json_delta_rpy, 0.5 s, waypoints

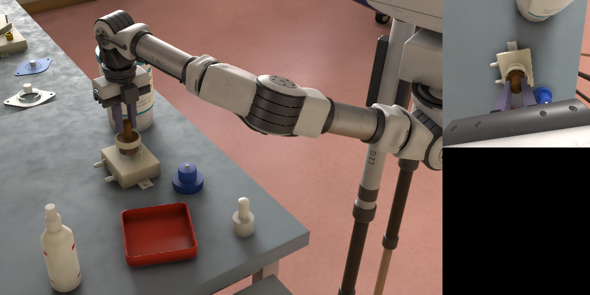R 527 -575 122, -1 -1 -100, -96 28 1, 20. Camera 1265 249 845, -64 -49 -59, -61 79 0

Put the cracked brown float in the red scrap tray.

{"arm": {"position": {"x": 20.8, "y": 32.3, "z": 61.6}, "rotation": {"roll": 0.3, "pitch": -0.4, "yaw": 0.0}, "grip": 0.16}}
